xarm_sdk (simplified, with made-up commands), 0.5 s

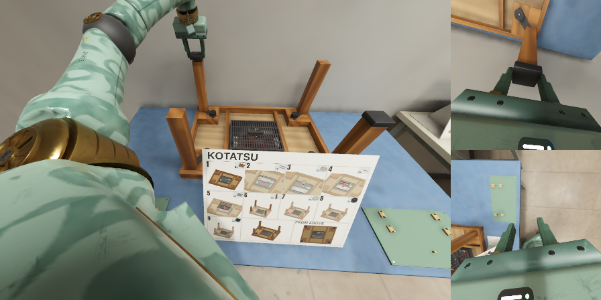R 551 -391 356, 20 -4 -98, -49 -87 -6, 45. L 557 663 324, 22 22 -95, -71 70 -1, 50. Base. Head 48 50. Camera 173 57 545, 43 48 -77, 74 -67 0
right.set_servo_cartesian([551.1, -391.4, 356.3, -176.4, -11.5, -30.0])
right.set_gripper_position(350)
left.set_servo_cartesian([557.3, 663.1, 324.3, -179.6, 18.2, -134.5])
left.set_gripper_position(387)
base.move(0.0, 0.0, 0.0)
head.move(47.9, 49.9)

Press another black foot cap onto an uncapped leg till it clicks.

right.set_servo_cartesian([551.1, -391.6, 356.3, -176.3, -11.5, -30.1])
left.set_servo_cartesian([564.2, 668.4, 306.7, -179.7, 18.1, -134.0])
left.set_gripper_position(310)
base.move(0.0, -0.1, 0.0)
